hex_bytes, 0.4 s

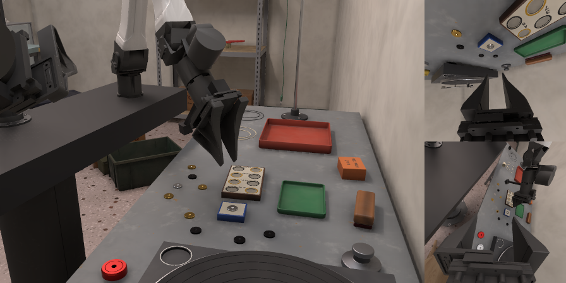R -221 107 534, 32 63 71, 89 -45 -1, 75. L 25 288 696, 45 65 -61, 81 -1 59, 29. Camera 393, 0 34 94, 100 0 0

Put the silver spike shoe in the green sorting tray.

8008008008008008000009327AAA068337CD84D9D7
